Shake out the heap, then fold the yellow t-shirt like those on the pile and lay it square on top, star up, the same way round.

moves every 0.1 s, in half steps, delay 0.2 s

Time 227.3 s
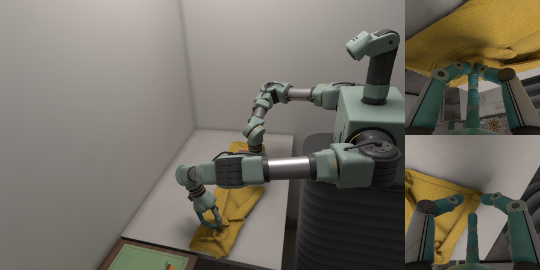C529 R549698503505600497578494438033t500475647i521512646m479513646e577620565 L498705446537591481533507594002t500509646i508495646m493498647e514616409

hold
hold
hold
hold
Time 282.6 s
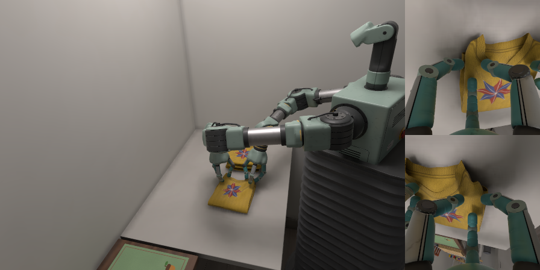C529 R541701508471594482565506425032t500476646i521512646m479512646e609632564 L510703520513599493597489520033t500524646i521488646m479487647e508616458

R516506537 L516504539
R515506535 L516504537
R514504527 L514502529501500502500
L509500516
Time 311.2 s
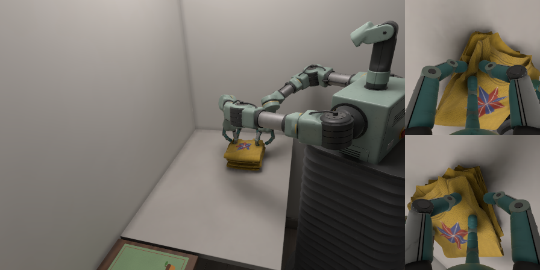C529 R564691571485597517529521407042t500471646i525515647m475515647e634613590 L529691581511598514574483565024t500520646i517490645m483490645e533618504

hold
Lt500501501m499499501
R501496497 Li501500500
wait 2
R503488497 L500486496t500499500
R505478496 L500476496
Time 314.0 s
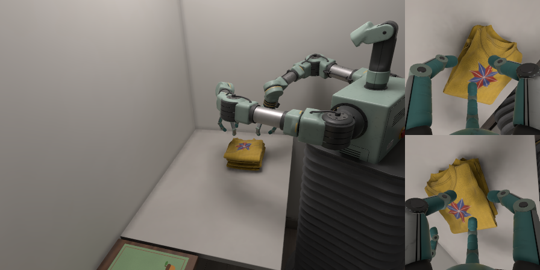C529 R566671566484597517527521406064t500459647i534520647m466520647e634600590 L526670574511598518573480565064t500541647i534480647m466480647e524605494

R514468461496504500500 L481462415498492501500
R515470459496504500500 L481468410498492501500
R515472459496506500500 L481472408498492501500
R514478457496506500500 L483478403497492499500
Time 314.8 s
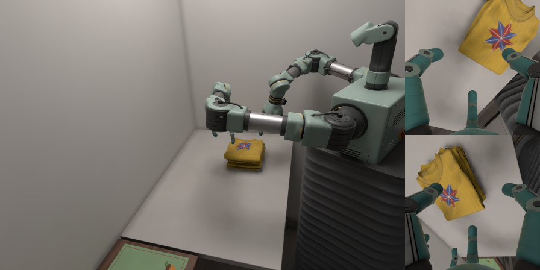C529 R570662552485598514521517404103t500440647i552530646m448530647e633594588 L519661543509598517567481572103t500560647i551470647m449470646e510598464

R515486453496504500500 L483488392494490500500
R515486453497504499500 L484488391494492502500
R515488453497504497500 L484488391494490502500
R515488453497504497500 L484490391494490500500
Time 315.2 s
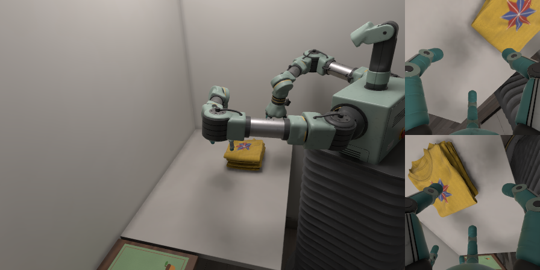C529 R572660544487598512519515403103t500440647i552530646m448530647e629593586 L515659525507598516562483576103t500560647i551470647m449470646e507597447

R513488453495504498500 L484490391494490500500
R514490455496504500500 L484492391494492500500
R514492455497504499500 L487492393496492502500
R512492456497504497500 L488492394496492502500
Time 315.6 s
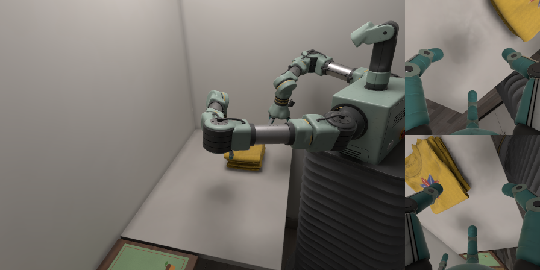C529 R574658535489599510517512402103t500440647i552530646m448530647e626593583 L512658506506599513558486580103t500560647i551470647m449470646e507597429

R512492456497504497500 L489492396496490502500
R510492457497504497500 L490494400494492500500
R511494459497504499500 L492494404494492500500
R510496461497504499500 L493496407494492500500
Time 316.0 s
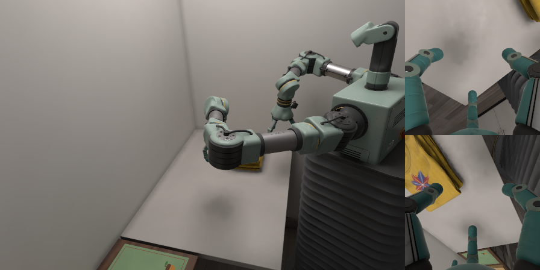C529 R576657528490599509515510402103t500440647i552530646m448530647e622593580 L509657487504599512554488583103t500560647i551470647m449470646e511598412

R510496463497504499500 L492496410496492502500
R509498466497504499500 L492496414496494502500
R508496468497502499500 L493496422496494502500
R506498478497502499500 L497496447
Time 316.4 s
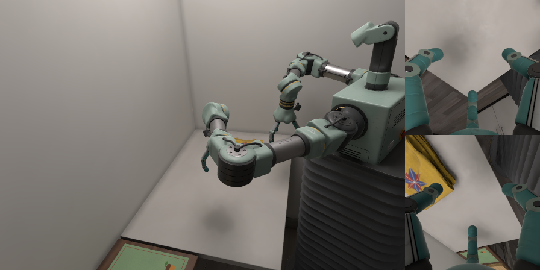C529 R577656521491599508512509401103t500440647i552530646m448530647e618593577 L507657471504599509550490586103t500560647i551470647m449470646e517602398

hold
R504498498
hold
hold
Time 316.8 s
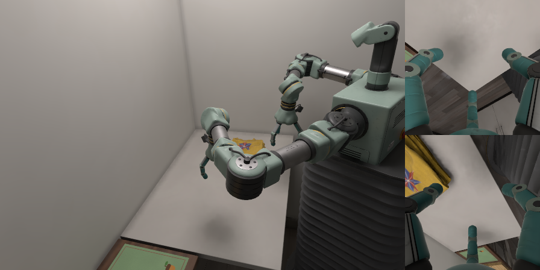C529 R578656517492599507511508401103t500440647i552530646m448530647e616594575 L506657462503600508548491587103t500560647i551470647m449470646e521605390

hold
hold
hold
L503496501
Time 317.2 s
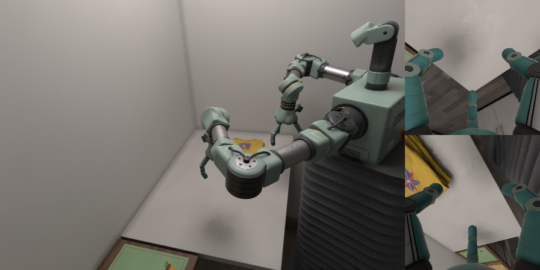C529 R578656518492599507511507401103t500440647i552530646m448530647e616594575 L506657463503600508548492587103t500560647i551470647m449470646e521605390

hold
hold
hold
hold
hold
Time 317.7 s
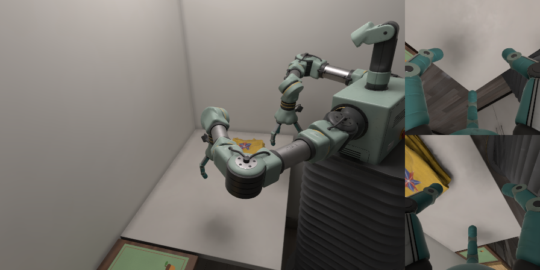C529 R578656518492599507511507401103t500440647i552530646m448530647e616594575 L506656463503600508548492587103t500560647i551470647m449470646e521605390

hold
hold
hold
hold
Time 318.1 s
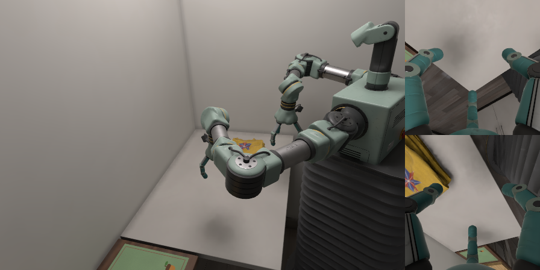C529 R578656518492599507511507401103t500440647i552530646m448530647e616594575 L506656463503600508548492587103t500560647i551470647m449470646e521605390

hold
hold
hold
hold
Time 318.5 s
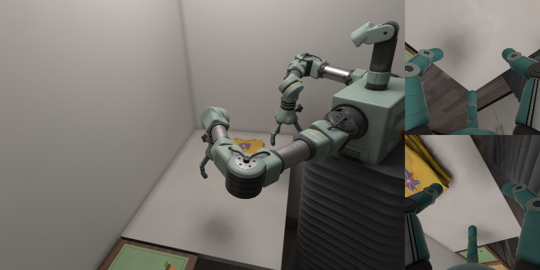C529 R578656518492599507511507401103t500440647i552530646m448530647e616594575 L506656463503600508548492587103t500560647i551470647m449470646e521605390

done
